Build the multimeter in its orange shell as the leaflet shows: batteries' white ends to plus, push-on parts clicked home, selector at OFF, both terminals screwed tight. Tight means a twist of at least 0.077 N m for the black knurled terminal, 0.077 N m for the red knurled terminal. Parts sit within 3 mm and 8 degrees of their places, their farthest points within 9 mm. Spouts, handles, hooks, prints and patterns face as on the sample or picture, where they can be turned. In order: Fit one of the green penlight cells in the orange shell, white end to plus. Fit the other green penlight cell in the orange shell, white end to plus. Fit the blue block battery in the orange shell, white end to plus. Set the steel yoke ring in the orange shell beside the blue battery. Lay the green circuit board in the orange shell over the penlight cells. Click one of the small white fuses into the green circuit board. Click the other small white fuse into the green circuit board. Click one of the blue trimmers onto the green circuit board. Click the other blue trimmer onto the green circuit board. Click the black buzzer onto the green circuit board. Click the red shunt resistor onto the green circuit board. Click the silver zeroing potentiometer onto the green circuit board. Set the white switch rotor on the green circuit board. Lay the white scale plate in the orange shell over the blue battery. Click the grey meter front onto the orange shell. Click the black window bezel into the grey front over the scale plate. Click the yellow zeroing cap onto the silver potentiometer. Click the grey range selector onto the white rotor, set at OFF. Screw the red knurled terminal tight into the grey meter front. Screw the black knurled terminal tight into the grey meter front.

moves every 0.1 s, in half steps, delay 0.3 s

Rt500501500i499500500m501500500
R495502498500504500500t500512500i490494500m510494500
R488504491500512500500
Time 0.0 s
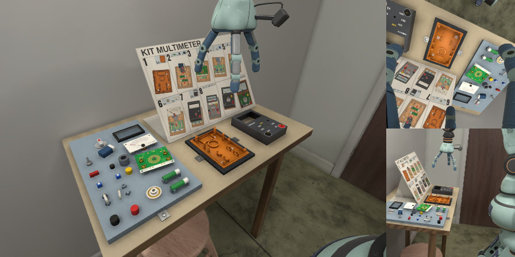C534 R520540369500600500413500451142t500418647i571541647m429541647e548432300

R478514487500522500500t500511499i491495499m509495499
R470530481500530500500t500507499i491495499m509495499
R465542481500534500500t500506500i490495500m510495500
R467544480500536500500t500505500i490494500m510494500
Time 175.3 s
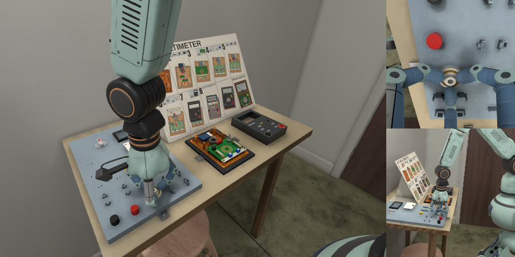C534 R475599332499600500488500599020t500481632i515509632m484509632e507457314

Rt500503500i498499500m503498500
Rt500505500i496498500m504498500
hold
Rt500504500i496498500m504498500
Rt500501500i496498500m504498500
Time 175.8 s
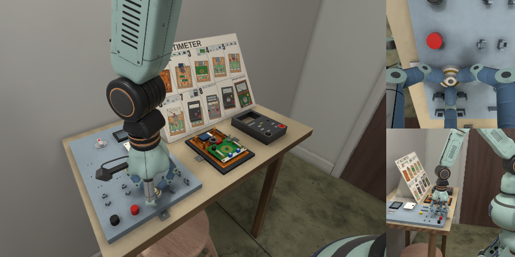C534 R475599332499600500488500599020t500482632i516509633m484509632e507457314

Rt500499500i499499500m500499500
Rt500501498i497498497m503498497
Rt500504497i494497496m505497496
Rt500505496i494497495m506497495
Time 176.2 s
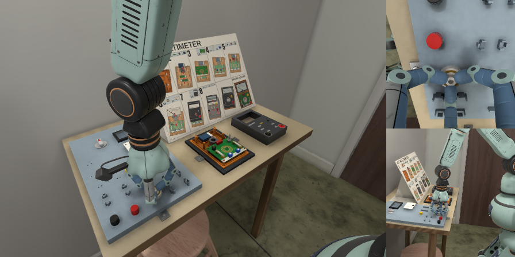C534 R475599332499600500488500599012t500487633i512507633m488507633e507457314

Rt500505497m505497496
Rt500504498m505497497
Ri495496497
hold
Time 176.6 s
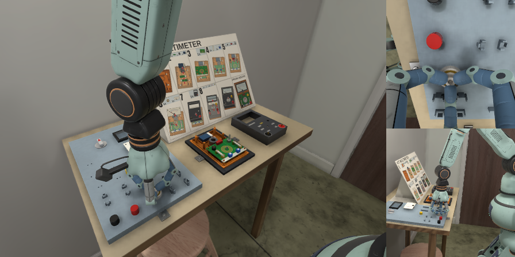C534 R475599332499600500488500599010t500487631i511507631m489506631e507457314

hold
R503490501
R505478502
R524468519
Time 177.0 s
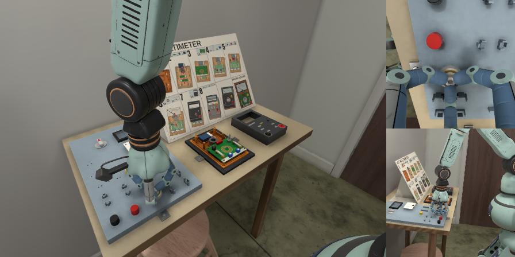C534 R475599332499600500488500599010t500487631i511506632m489506631e507457314

R548466538
R569476556
R579490565
R584496570
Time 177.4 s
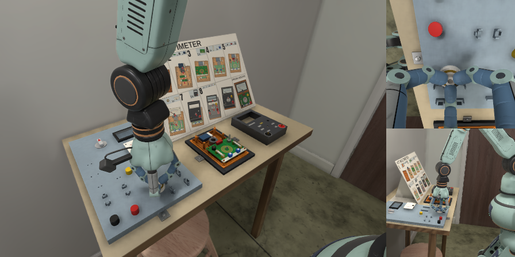C534 R479594335499600500488500599010t500487632i511506632m489506631e510454314

R584496568
R584498568
R586498569
R580498565
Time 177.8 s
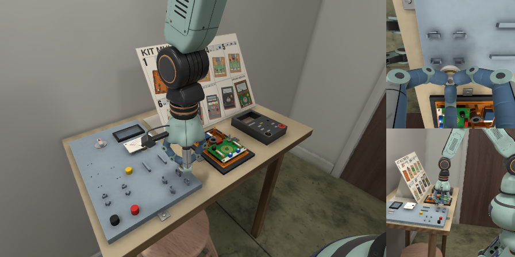C534 R496592349499600500488500599010t500487632i511506632m489506631e521451320

R572498559
R562504550
R548508540
R531510527
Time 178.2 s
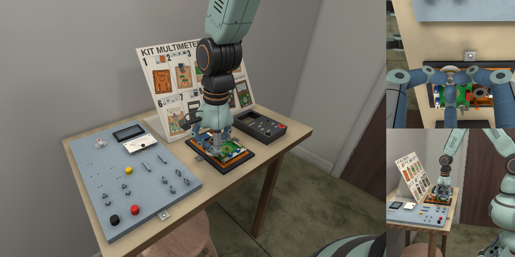C534 R514591363499600500488500599010t500487632i511506632m489506631e531451327

R517512513
R506510504
hold
Ri496496496
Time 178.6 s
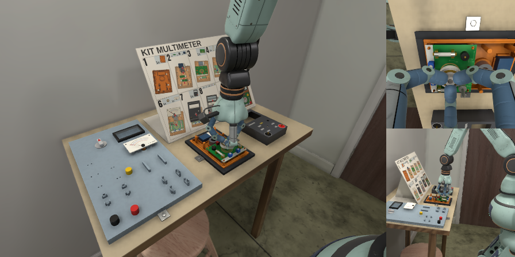C534 R523592370499600500488500599010t500487632i511506632m489506631e536453332

hold
hold
R500502500501500502500
R502504499
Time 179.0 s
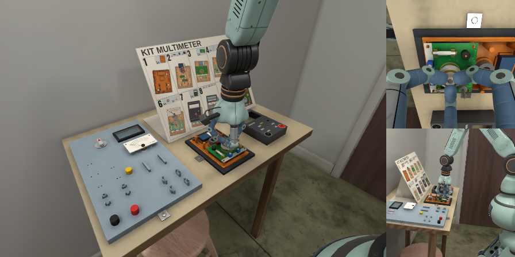C534 R523594371499600500488500599010t500487632i511506632m489506631e537454333

R502506499499500503500
R500508500
R500508500
R500508500m504496497
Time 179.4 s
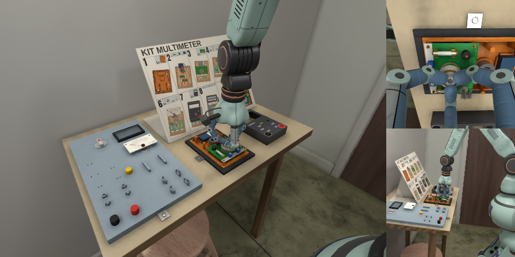C534 R524594371499600500488500599010t500487632i512506632m489506631e537454333

R500510500
R500510500
R500506500
R500500500
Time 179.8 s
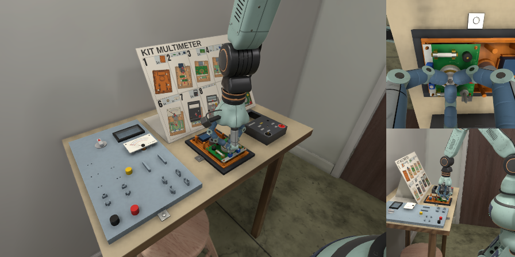C534 R524596371498600500488500599010t500487632i512506631m489506631e537455334

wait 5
Ri496496497m504497497
Rt500502499i498498499m502498499
Rt500499500i501500500m499500500
Rt500497500i502501500m498501500
Rt500496500i503502500m496502500
hold
hold
Rt500499500i501501500m498501500
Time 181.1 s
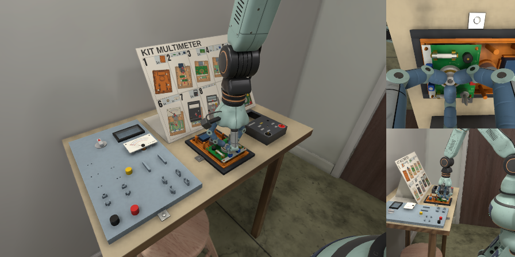C534 R524597371498600500488500599012t500486632i512506632m488506632e536456335

Ri501501500m499501500
R500494500
R500486500
R494472500
R485458501501500497500t500499501m500501501
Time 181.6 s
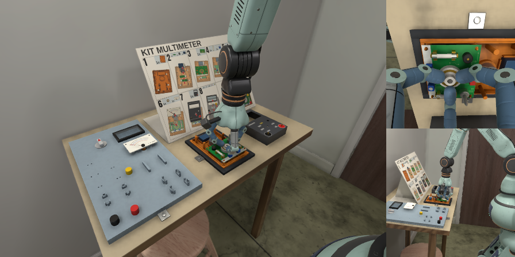C534 R524597371498600500488500599019t500482632i515508632m484508632e536456335

R480456503i501501501
R482462502499500498500
R485472501499500498500
R490482501
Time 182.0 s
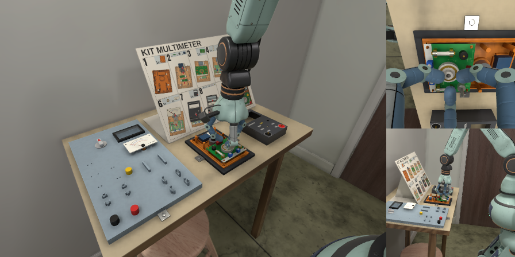C534 R522591371498600500488500599020t500482632i516508632m484509632e537452331

R494492502
hold
hold
hold
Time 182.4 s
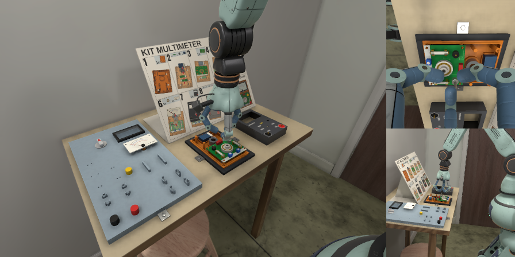C534 R519585371500600500488500599022t500481633i516509633m484509633e537449327

Rt500497503i503502503m497502503
Rt500482512i515509512m484509512
Rt500460516i535521516m464520516
Rt500450511i543525511m456525511
Rt500459503i537522503m462522503
Rt500473497i525514497m475514497
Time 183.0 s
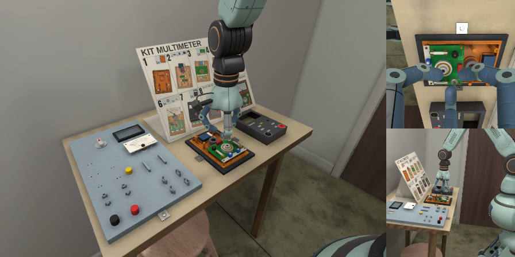C534 R519584371500600500488500599025t500479635i518510634m483510634e536449327

hold
hold
hold
hold
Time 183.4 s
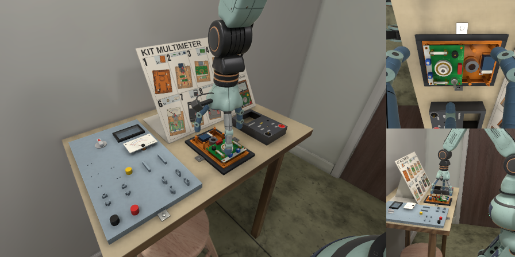C534 R519584371500600500488500599136t500424648i565538648m434538648e536449327

R497500499500498500500t500501500i499500500m501500500
R489494500500490500500t500514500i489494500m511494500
R478488499500480500500
R452492496500462500500t500511500i490494500m510494500
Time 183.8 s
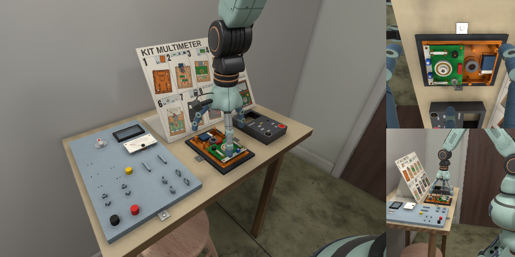C534 R519584371500600500488500599142t500418646i571541646m429541646e536449327

R426500495500446500500t500506500i490494500m510494500
R409510494499434498500t500505500i490494500m510494500
R401514495500430500500t500505500i490494500m510494500
R399514496500428500500t500506500i490494500m510494500
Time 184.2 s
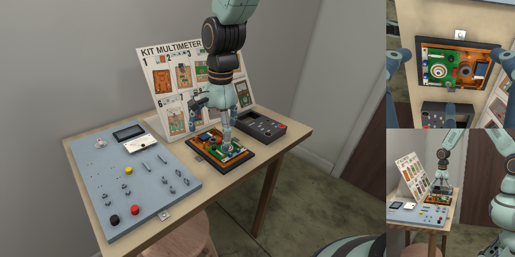C534 R513583371500600500472500596122t500431646i560535647m440534647e534449326

R397514498501426502500t500507500i496498500m504498500
R400514504501426502500t500508500i496498500m504498500
R398514511500426500500t500509500
R406512517500432500500t500501500i493496499m507496499
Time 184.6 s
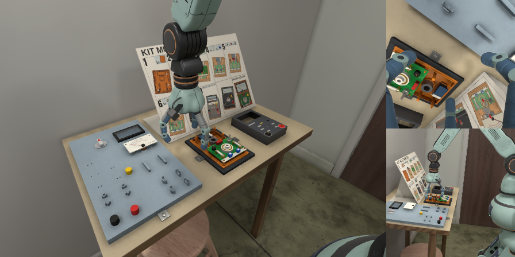C534 R492585370501600500428500570100t500438647i548528647m451528647e523454326

R416512521501436502500t500512499i478487496m522487496
R435512521501448502500t500502500i500500501m501500500
R451514518501460502500i506503501m495503501
R470516511501474502500
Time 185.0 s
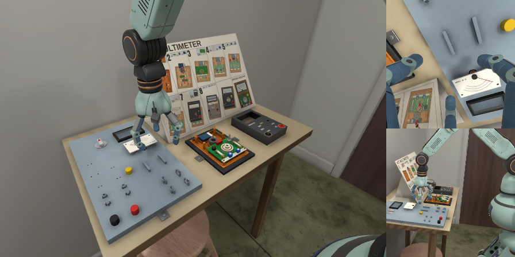C534 R471588372501600500403501522087t500447647i544525647m456525646e512463328

R486516507500484500500t500499500
hold
hold
hold
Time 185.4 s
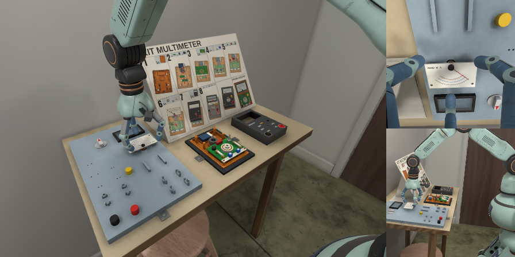C534 R460591376500600500400500491082t500449647i542524647m458524647e506471330

hold
R500508500
R500516500
R500520500
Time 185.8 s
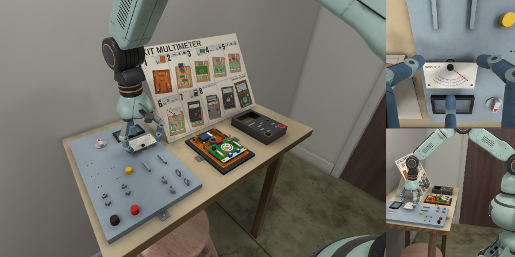C534 R459592376501600500401501488085t500449647i544525647m457525647e506472330

R500518500
R500512500
R500506500
hold
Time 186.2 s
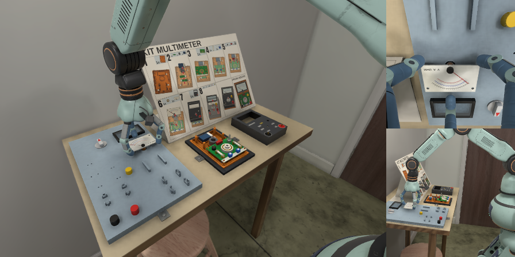C534 R459595376501600500401501488085t500449647i544525647m457525647e505474331

hold
hold
Rt500505500i496498500m504498500
hold
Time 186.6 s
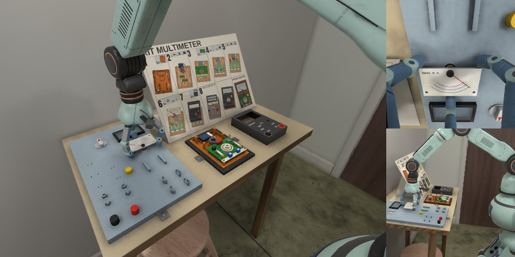C534 R459597376501600500401501488085t500449647i544525647m457525647e505475331

Rt500505500i496498500m504498500
Rt500505500i496498500m504497500
Rt500505500i496498500m504497500
Rt500500499i496498500m500500499
Rt500502499i496498499m504498499
Rt500507499i491495498m510494498
Rt500512498i486492497m515491497
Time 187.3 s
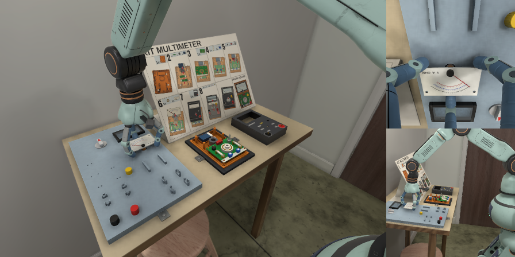C534 R459597376501600500401501488074t500456647i540523647m460523647e505475331

Ri486493497m516491497
Rt500512498i486494497m518490496
Rm518489496
Ri487496497m517490496
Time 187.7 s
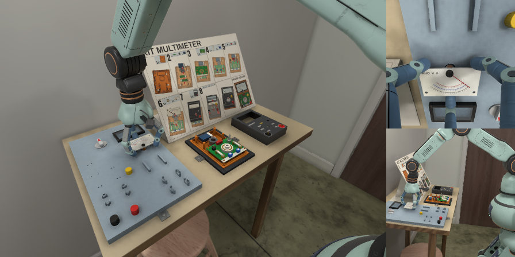C534 R459597376501600500401501488069t500459646i536519646m461523646e505475331

Rt500509499i487497498m516490497
Rt500507498i488498498m515490497
R500494500t500506499i490500499m513491498
R500480500t500505499i491500499m512492498
R512472487
R536470464t500507498i489498498m515492497
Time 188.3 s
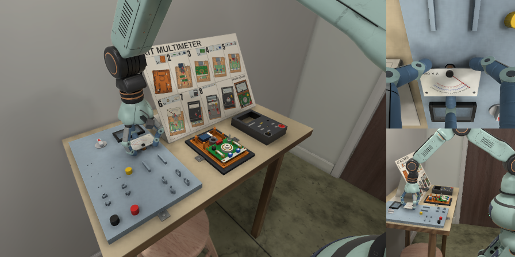C534 R459597376501600500401501488068t500460646i535519646m461523646e505475331

R564476458t500508499i488497498m517491497
R588484473500502500500t500509498
R600492496500502500500
R604492518t500507498i489498498m515491497
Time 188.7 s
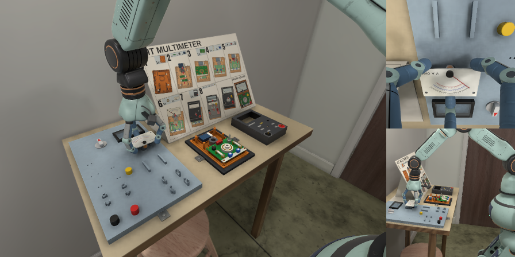C534 R463592373500600500401500488069t500460646i535520646m460523647e507469329

R603492533t500506499i490499498m514492497
R600492541499502498500t500505499i491500498m513493498
R596492542
R589494540502502499500t500507499i492494498m514492498
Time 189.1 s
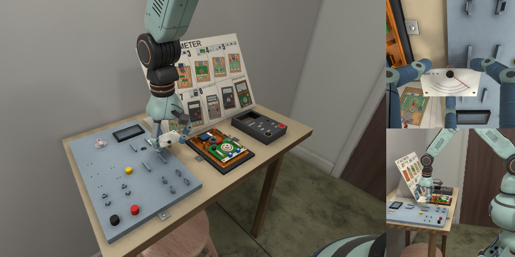C534 R483589371500600501401500489068t500461646i535520646m460523647e518459328

R576502534t500508499i490493498m516491497
R558514526t500509498i488493497m517490496
R536520517t500508498i488496498m515491497
R518520508t500506499i491498499m513492498
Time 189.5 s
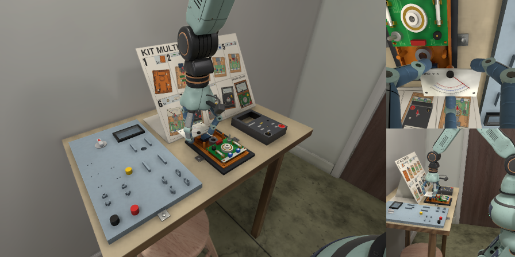C534 R504588380500600501400500490069t500460646i535521646m460523647e529456332

R506514504t500504499i493500499m510493498
R501506502t500503499i494501499m509494499
Rm508494499
Rt500506499i492499498m511493498
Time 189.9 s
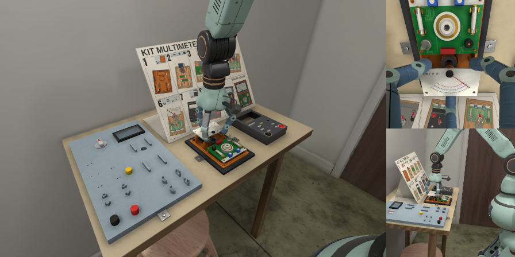C534 R513591384500600501400500490068t500460646i535519646m461523647e532458336

Rt500510498i487495497m516490497
Rt500511498i486495497m518490496
R499504498500498500500i487495497
R501506497t500508498i489497498m516491497
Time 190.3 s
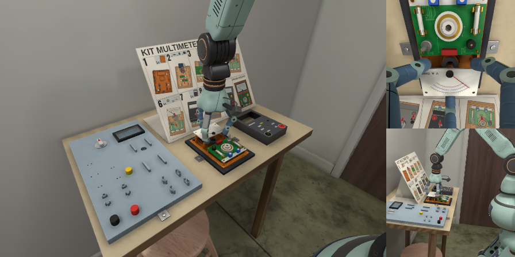C534 R513592384500600501400500490069t500459646i535520646m460523647e532459336

R502510499499498498500t500505499i492499499m513492498
R500510500t500504499i494500499m511493498
R498512501500500500500t500503499i495501499m510494498
R500508500i495501499
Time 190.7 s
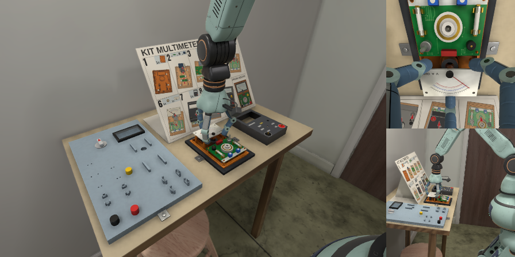C534 R513593384500600501401500490067t500461646i534519646m460523647e532459336

R500504500t500506499i492499499m512492498
Rt500509498i487496497m517490496
R500500500t500510498i486495497m518489496
hold
